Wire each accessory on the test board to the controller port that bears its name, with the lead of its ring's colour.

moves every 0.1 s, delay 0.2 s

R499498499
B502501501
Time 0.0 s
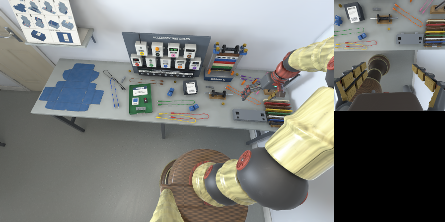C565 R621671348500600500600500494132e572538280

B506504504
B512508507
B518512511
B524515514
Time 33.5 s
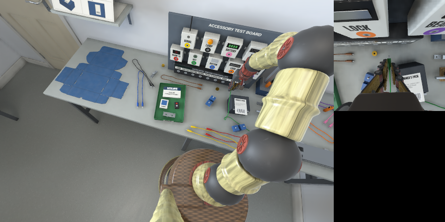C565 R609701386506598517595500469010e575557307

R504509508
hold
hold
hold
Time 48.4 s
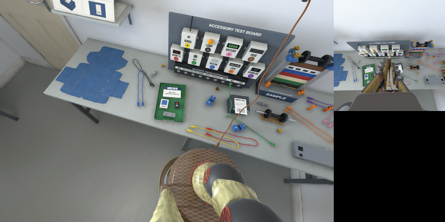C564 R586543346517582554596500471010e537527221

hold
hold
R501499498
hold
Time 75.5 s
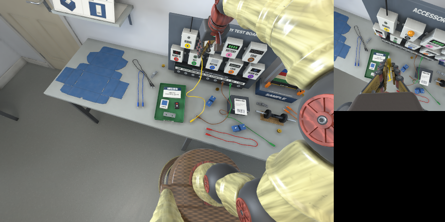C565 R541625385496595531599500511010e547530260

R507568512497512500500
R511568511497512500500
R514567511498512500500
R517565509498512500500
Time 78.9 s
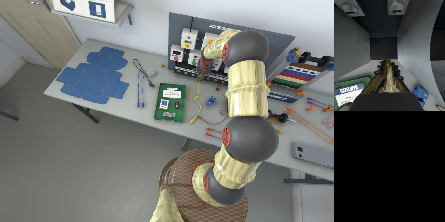C565 R561710414506598517596499470010e552571325

R503496507
R502496506
R501496503502500500500
R500497500501500500500
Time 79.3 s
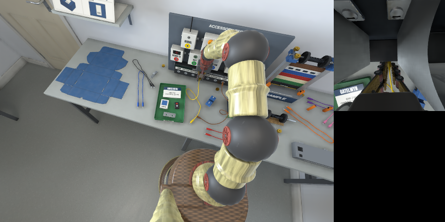C565 R561710415505598517596500471010e553571326

R500497499
hold
hold
R501497499501500500512
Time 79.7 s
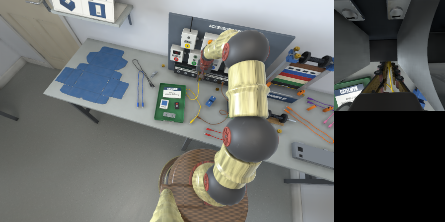C565 R561710415505598517596500470010e552571325

hold
hold
R500497499500500500500
hold
hold
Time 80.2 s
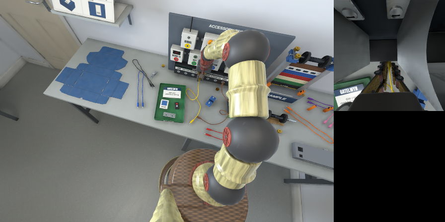C565 R561710414505598518596500470011e552571324

hold
R501499499
R500495495
R498487487
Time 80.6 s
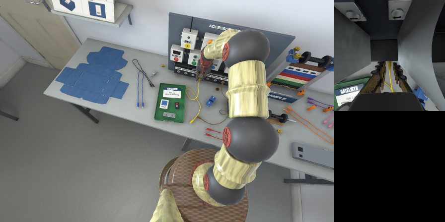C565 R561710414505598518596500470022e552571324

R495478476500498500500
R494471465500495500500
R497471455500489500500
R501476446500480500500
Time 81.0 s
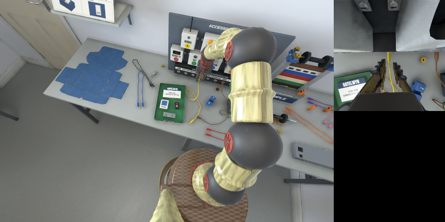C565 R560706409505598518596500471022e551566319

R504484440499475500500
R505490438499473501500
R506494438499473501500
R506496438499472500500
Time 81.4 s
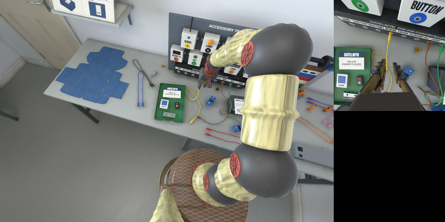C565 R559696386500598520600499500022e552552303

R505498437499472500500
R505500437499472500500
R505502437499473500500
R505505438499473500500
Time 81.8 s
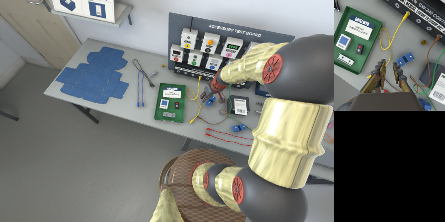C565 R561695361493598518592500539022e554545286

R505509440499472500500
R505514442499472500500
R504518446499474500500
R504521453499477500500
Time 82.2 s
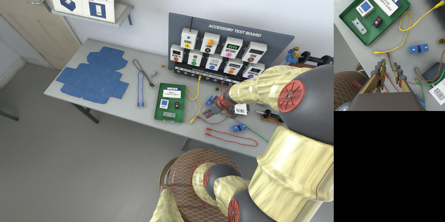C564 R563697336487598514570499571022e555544271

R503520463500481500500
R503516473500486500500
R502510483499491500500
R501504492
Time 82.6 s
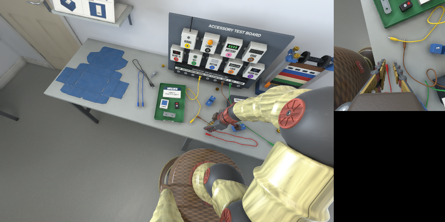C564 R564706319483598509545499589022e555547265

hold
hold
hold
R504505497500499500500
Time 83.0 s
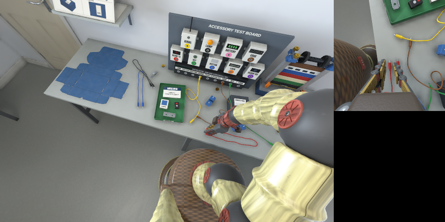C564 R564708316482598507540500592022e556549265

R508511496
R512519495501498500500
R513522495501497499500
R510523495500497499500
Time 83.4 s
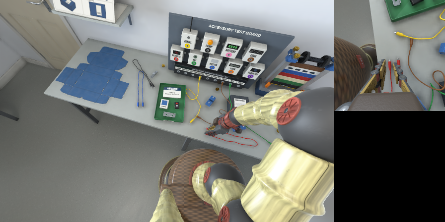C564 R566711315482598507539500592022e557550267

R506521497
R502518498
R501513499
R500507499
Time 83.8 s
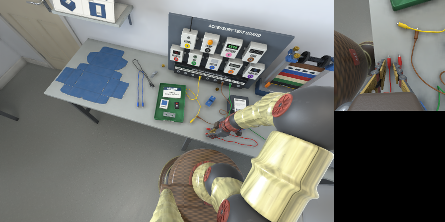C564 R569721314482598506536500593022e561557272

hold
hold
hold
R500502499501500501478
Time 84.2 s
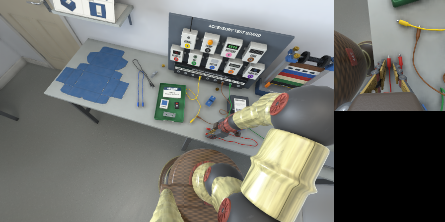C564 R570724314483598506536500593022e563560274

hold
hold
hold
hold
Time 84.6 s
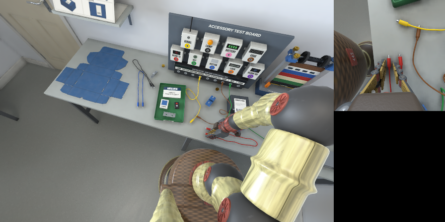C564 R570724314482598506536500593022e563560274

hold
hold
hold
hold
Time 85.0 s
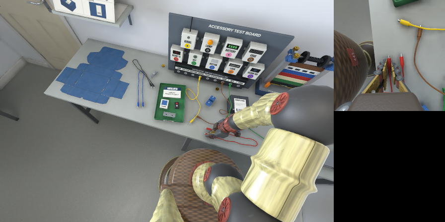C564 R569724314482598506536501593011e563560275

hold
hold
hold
R501490502
R501477502
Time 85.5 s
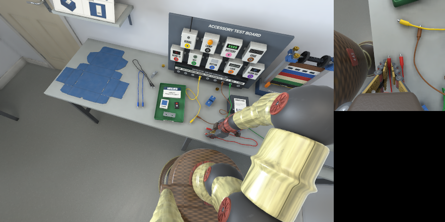C564 R569724314482598506536501593010e563560275

R500461500501501500500
R499449500500503500500
R499439502500506501500
R500434503499508502500
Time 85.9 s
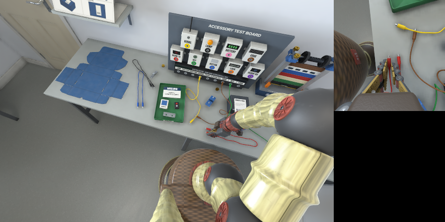C565 R569716314482598508536499593010e559554268

R500431504500510503500
R499431505500511503500
R499431507500512503500
R499431509500512503500
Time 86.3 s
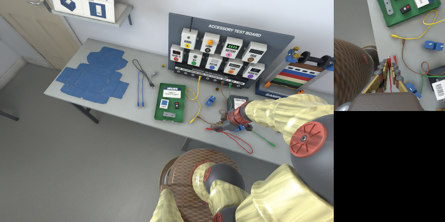C564 R569690316482598511546499589010e550541250

R499431511501512503500
R499431513501512503500
R500432516501512503500
R500433519502512504500
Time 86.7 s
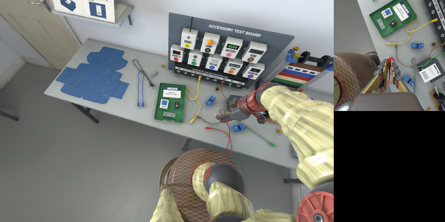C564 R569665319481597515559499580010e540536233

R500434522503512504500
R499434523503512504500
R499435526503512504500
R499436528504513504500
